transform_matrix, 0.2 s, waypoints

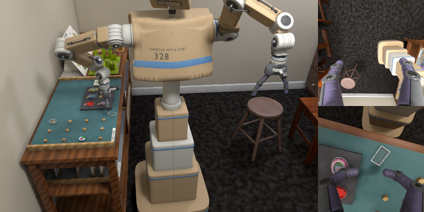R -95 -382 49, -1 0 -100, 99 15 -1, 49, tips 0 -33 131, 0 32 131. L 358 387 385, 0 0 -100, 0 -100 0, 126, tips 0 75 146, 0 -74 147. Base. Camera 1364 -205 1070, -81 8 -58, 11 99 -1
right matrix: -0.146 0.989 -0.006 -0.095 0.989 0.146 -0.004 -0.382 -0.004 -0.006 -1.000 0.049; gripper: 0.049; thumb: 0.000 -0.033 0.131; index: 0.000 0.032 0.131
left matrix: 1.000 -0.001 -0.002 0.358 -0.001 -1.000 0.002 0.387 -0.002 -0.002 -1.000 0.385; gripper: 0.126; thumb: 0.000 0.075 0.146; index: 0.000 -0.074 0.147
base: 0.000 0.000 0.000

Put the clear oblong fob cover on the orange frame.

right matrix: 0.146 0.989 -0.001 -0.083 0.989 -0.146 -0.001 -0.367 -0.001 -0.001 -1.000 0.043; thumb: 0.000 -0.034 0.131
left matrix: 1.000 -0.001 -0.001 0.358 -0.001 -1.000 0.001 0.387 -0.001 -0.001 -1.000 0.385
